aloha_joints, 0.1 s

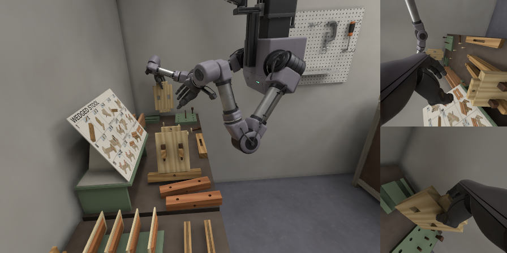R joints 63 23 44 -23 -105 46, 568 -583 1072, -31 8 -95, 16 -98 -14, 18, tips 15 29 124, 22 62 126, 5 62 125, -12 61 122, -30 57 109. L joints 31 15 136 71 -111 -69, 478 153 1149, 67 -22 -71, 34 94 3, 50, tips 15 -14 124, 23 -79 125, 5 -79 125, -14 -79 121, -35 -80 109. Torso joints 624. Base. Camera 545 1004 1416, -11 -91 -40, -99 14 -5
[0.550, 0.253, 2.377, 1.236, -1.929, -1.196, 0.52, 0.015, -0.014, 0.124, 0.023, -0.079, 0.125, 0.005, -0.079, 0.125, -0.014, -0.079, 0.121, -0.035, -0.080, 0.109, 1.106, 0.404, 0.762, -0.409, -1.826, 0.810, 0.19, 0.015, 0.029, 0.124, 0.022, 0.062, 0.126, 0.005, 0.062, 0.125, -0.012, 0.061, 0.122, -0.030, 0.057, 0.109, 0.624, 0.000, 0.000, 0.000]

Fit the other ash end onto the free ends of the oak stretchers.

[0.550, 0.252, 2.376, 1.235, -1.930, -1.197, 0.52, 0.015, -0.014, 0.124, 0.023, -0.079, 0.125, 0.005, -0.079, 0.125, -0.014, -0.079, 0.121, -0.035, -0.080, 0.109, 1.139, 0.383, 0.765, -0.369, -1.830, 0.678, 0.03, 0.019, 0.062, 0.111, 0.020, 0.041, 0.118, 0.005, 0.052, 0.122, -0.012, 0.056, 0.120, -0.030, 0.056, 0.109, 0.624, 0.000, 0.000, 0.000]
